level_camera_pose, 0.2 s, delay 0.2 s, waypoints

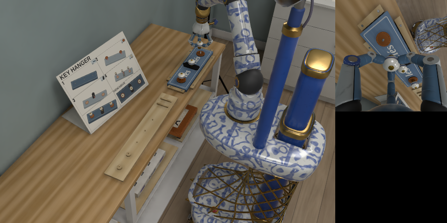R 179 1161 1635, 0 100 0, -1 0 -100, 30, tips 0 -23 132, 20 12 132, -20 12 131. Base. Camera 1265, 1 71 70, 100 -1 0
R545790659500600500499500400030t500500500i500500500m500500500 B500500500

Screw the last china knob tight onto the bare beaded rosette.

R549798668500600501515501401016t500507496i492495496m508495496
